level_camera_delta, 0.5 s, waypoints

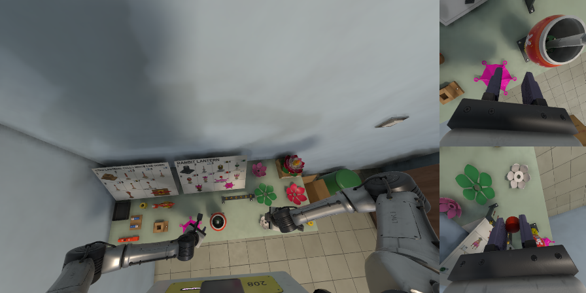R 258 819 -31, 0 100 0, -16 0 -99, 25. L -108 889 -81, 19 93 31, 85 0 -53, 38. Base. Camera 1058, 0 91 40, 100 0 0

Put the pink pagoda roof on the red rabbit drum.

R501500500500500500494 L436580483501496499499 B500500500
